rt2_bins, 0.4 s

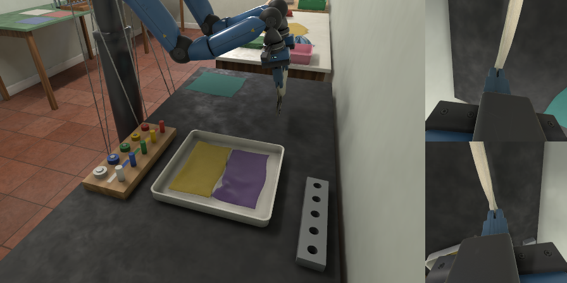R 646 -124 177, 27 0 -96, 96 0 27, 2. L 648 59 177, 27 0 -96, -96 0 -27, 3. Base. Camera 703 -1109 594, -25 78 -58, 95 30 0

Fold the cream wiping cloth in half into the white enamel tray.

0 132 74 129 128 124 128 255 131 74 129 128 122 128 241 128 128 128
